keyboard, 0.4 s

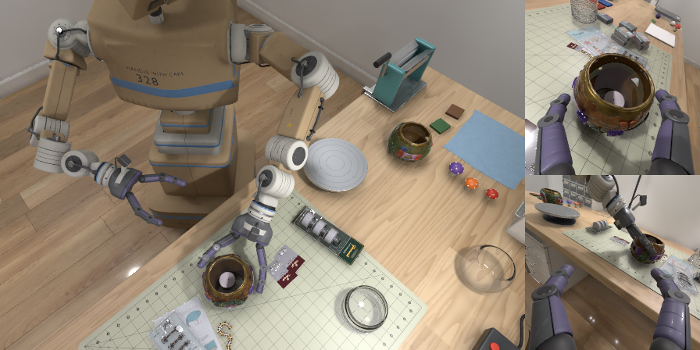R -232 755 408, 92 25 -32, -26 -23 -94, 118, tips 0 -68 146, 0 67 147. L -69 784 233, -42 54 -73, -91 -29 31, 126, tips 0 73 146, 0 -73 147. Camera 836, 0 84 54, 100 0 0

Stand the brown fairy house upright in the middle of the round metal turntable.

L> x16 thumb 0 -2 0 index 0 11 0
